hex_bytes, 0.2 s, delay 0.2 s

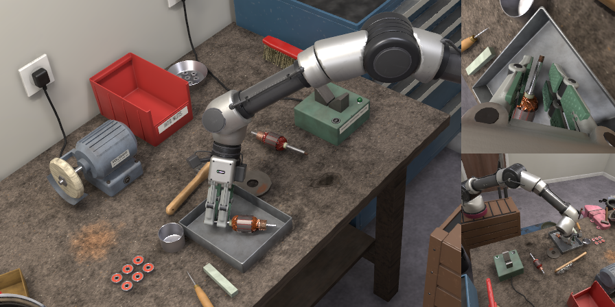R -166 1292 1191, -22 87 -45, 13 48 87, 28. Camera 2127, -7 68 73, 99 11 0

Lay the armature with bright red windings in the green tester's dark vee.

81A7C76277A985E845C10
